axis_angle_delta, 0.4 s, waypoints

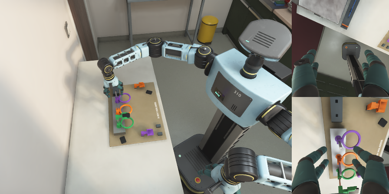R 512 -462 157, -9 4 -99, -92 38 10, 63, tips 18 -40 133, 19 39 133, -19 39 133, -19 -39 133. L 442 265 356, 0 0 -100, 0 -100 0, 112, tips 19 66 131, 19 -66 131, -19 -66 131, -19 66 131. Base. Camera 741 283 1066, -32 -53 -78, -86 52 0

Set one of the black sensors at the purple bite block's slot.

right position: 0.0 0.0 0.0; gripper: 11.2; thumb: 0.0 -2.5 -0.2; index: 0.0 2.7 -0.2; middle: 0.0 2.7 -0.2; ring: 0.0 -2.7 -0.2
left position: 0.0 0.0 0.0
base: 0.0 0.0 0.0
